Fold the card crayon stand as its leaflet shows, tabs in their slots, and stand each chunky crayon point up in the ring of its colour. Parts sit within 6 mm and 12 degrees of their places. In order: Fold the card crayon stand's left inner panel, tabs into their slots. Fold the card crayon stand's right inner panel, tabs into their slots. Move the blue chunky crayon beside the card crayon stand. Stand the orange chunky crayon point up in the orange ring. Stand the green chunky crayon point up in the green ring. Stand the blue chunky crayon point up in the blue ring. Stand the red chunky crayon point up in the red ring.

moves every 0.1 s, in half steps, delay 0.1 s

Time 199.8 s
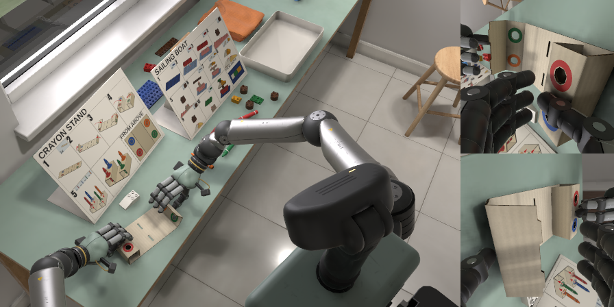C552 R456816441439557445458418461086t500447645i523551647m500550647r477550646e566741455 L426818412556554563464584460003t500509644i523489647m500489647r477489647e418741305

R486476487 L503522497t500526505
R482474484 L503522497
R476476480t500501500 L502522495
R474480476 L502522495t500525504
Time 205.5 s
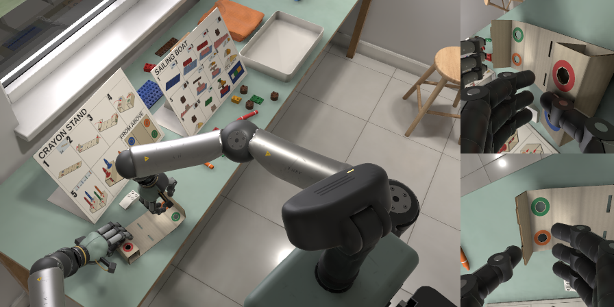C552 R454806440520596519429527435030t500475645i523523647m500523647r477523646e509710418 L426817412557553563464585461006t500512645i523489647m500489647r477489647e418741304

R501506497505500496500
Lt500519504
Lt500519503
R503500501
R509502507497500503500
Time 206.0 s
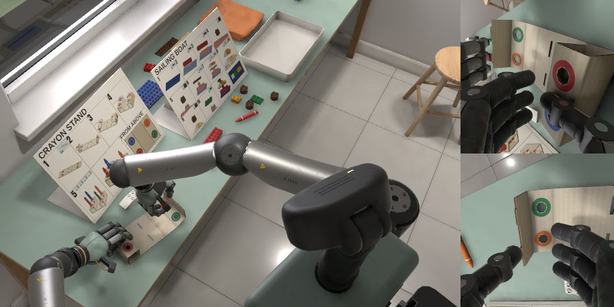C552 R454807440523595521430531436030t500475645i523523647m500523647r477523646e506713411 L426817412557553563464585461006t500512645i523489647m500489647r477489647e418741304

R521504519487500514500
R532506528477500523500
R532514530476500526500
R527526523481500521500 Lt500520505
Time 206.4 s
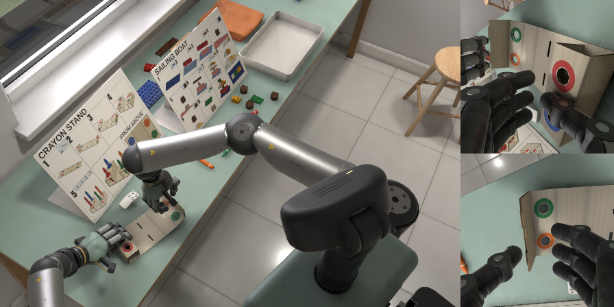C552 R458808443514598513427519434030t500475645i523523647m500523647r477523646e515709427 L426817412557553563464585461006t500512644i523489647m500489647r477489647e418741304

R516538513488502512500
R507546506
R501542502
R502532499
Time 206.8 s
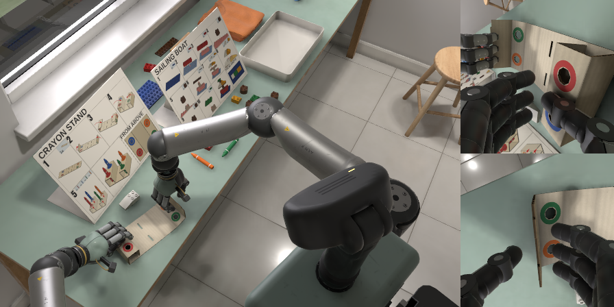C552 R461816446504600504426506433030t500475645i523523647m500523647r477523646e525712438 L426817412556553563464585461007t500513645i523489647m500489647r477489647e418741304

R503518501
hold
hold
L504522494
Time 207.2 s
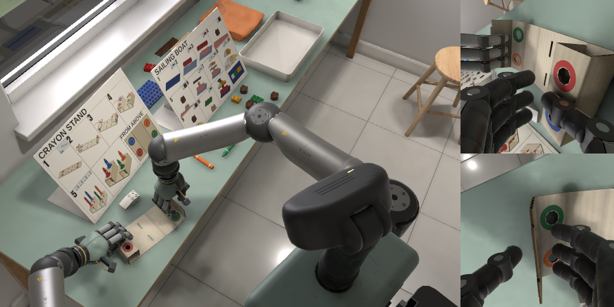C552 R461820446504600504426506433030t500475645i523523647m500523647r477523646e524715438 L426817412557553563464585461007t500513645i523489647m500489647r477489647e418741304

hold
hold
R501500502 Lt500518505
hold
R500502500
L504522494
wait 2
Rt500504500i500496500m500497500r500497500
Rt500505500i500495500m500495500r500496500 Lt500518504
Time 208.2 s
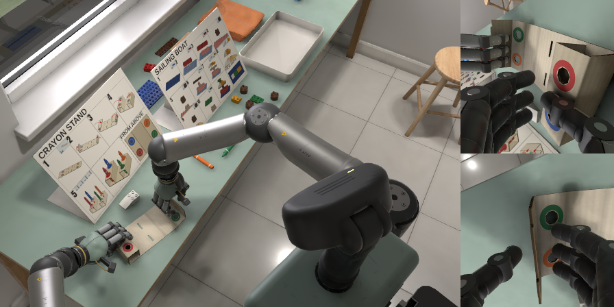C552 R461820446504600504426506433030t500475645i523523647m500523647r477523646e524716437 L426817412557553563464585461006t500513645i523489647m500489647r477489647e418741304

Rt500505500i500495500m500495500r500496500
Rt500505500i500495500m500495500r500496500
Rt500505500i500495500m500495500r500496500
Rt500505500i500495500m500495500r500496500
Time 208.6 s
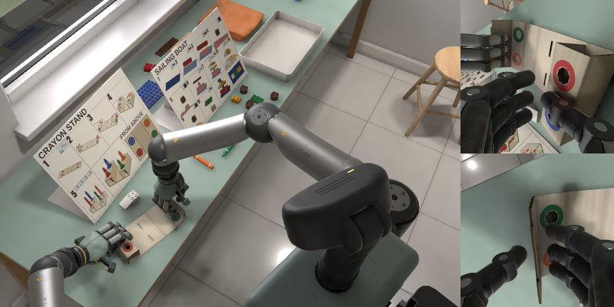C552 R461820446504600504426506433019t500481645i523517647m500517647r477518646e524715437 L426817412557553563464585461006t500513645i523489647m500489647r477489647e418741304

Rt500505500i500494500m500495500r500495500 Lt500518503
Rt500505500i500494500m500495500r500496500
Rt500505500i500494500m500495500r500495500
Rt500505500i500494500m500495500r500495500
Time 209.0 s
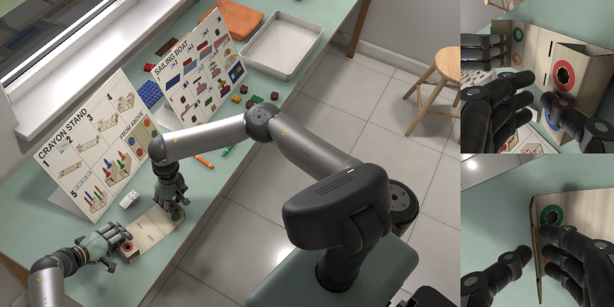C552 R461820447504600504426506433008t500486645i523510647m500512647r477513646e524715437 L426817412557553563464585461006t500512645i523489647m500489647r477489647e418741304

Rt500505500i500494500m500495500r500495500 L504520494
Rt500505500m500495500r500495500
Rt500500499i500499499m500496500r500495500
Rt500502499i500497498m500499499r500500499 Lt500519504
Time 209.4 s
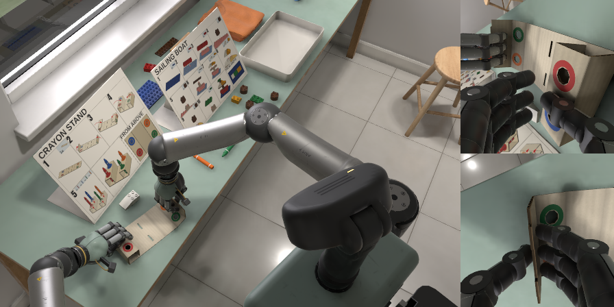C552 R461820447504600504426506433000t500489646i523507648m500507647r477508647e524715437 L426817412557553563464585461006t500512645i523489647m500489647r477489647e418741304

Rt500510495i500493497m500495497r500497498
Rt500519491i500489496m500491496r500493497
Rt500524487i500486494m500488495r500490496
hold
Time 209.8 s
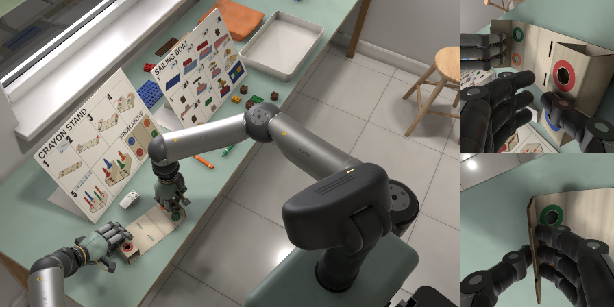C552 R461820446504600504426506433000t500491645i523506647m500506646r477507646e524715437 L426817412557553563464585461006t500513645i523489647m500489647r477489647e418741304

Rm500488494
Ri500486493
R499492498
R495480493504500498500
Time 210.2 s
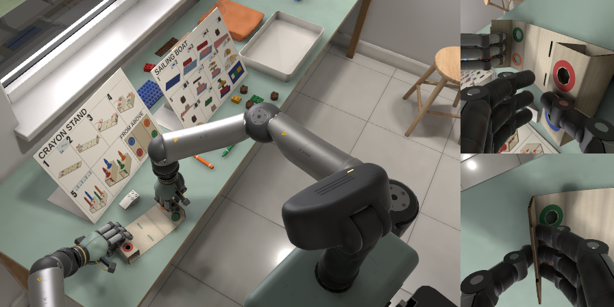C552 R461820446504600504426506433000t500491645i523506647m500506646r477507646e524715437 L426817412557553563464585461006t500513645i523489647m500489647r477489647e418741304

R489472490505498496500
R486468488506498493500
R485466485504500494500
R482468484505500496500
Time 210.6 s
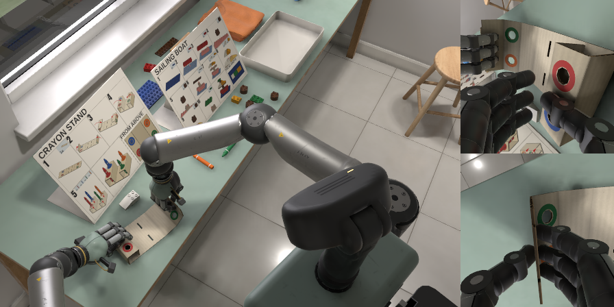C552 R458814444508599507426511433000t500491644i523506647m500506646r477507646e521713434 L425817412557553563464585461006t500512645i523489647m500489647r477489647e418741304

R481472482505500496500
R481472480
R478474479 Lt500520504
R477478477
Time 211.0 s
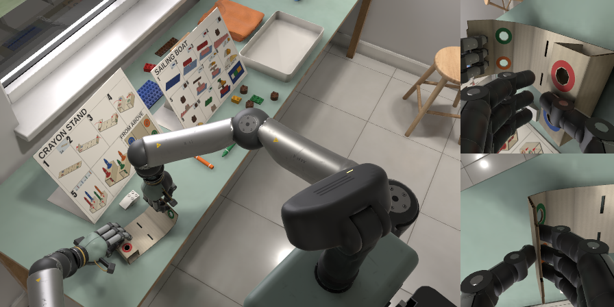C552 R454808440510599510426514434000t500492644i523506647m500506646r477507646e516710428 L425817412557553563465585461005t500512644i523489647m500489647r477489647e418741304

R477482477
R474486476498498501500t500521489m500487494r500489495 Lt500521505
R474488474495498504500
R477492477494500507500e493496483 Lt500521505
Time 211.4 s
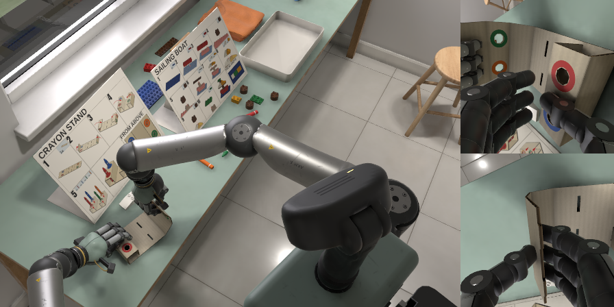C552 R448805435509599509427513433000t500492644i523506647m500506647r477507646e511710422 L425817412557553563465585461006t500512644i523489647m500489647r477489647e418741304

R484494483
R492496492
hold
Lt500522506
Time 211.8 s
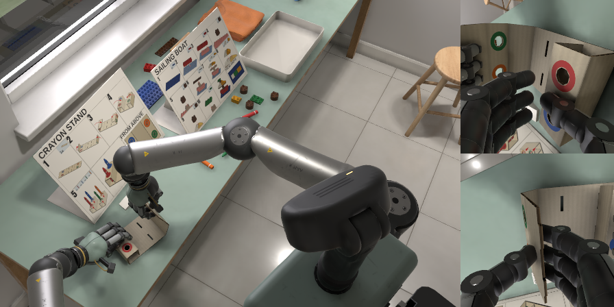C552 R445804432507600507426510433000t500492644i523506647m500507647r477507646e510709419 L425817412556553563465585461006t500512644i523489647m500489647r477489647e418742304

hold
R503498501498500501500t500511495i500492497m500493497r500494497
R503494501497500503500t500499500i500499500m500499500r500499500
R505490502497500503500i500501500m500501500r500501500
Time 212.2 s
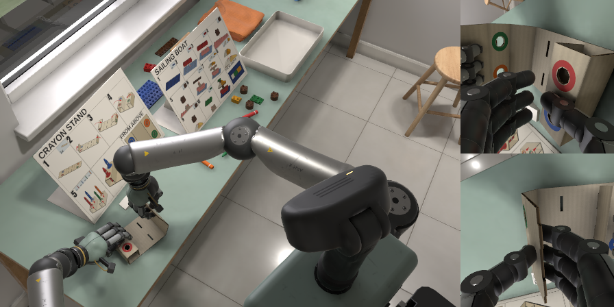C552 R445804432506600506426509433000t500491644i523507648m500507647r477507646e510709419 L425817412557553563465585461006t500512645i523489647m500489647r477489647e418742304

R509490507497500503500
R511490510493500505500t500500499i500501499m500501499r500501499
R514490512491500508500t500500499i500501499m500501499
R517490514490500511500t500496499i500505499m500505499r500505499
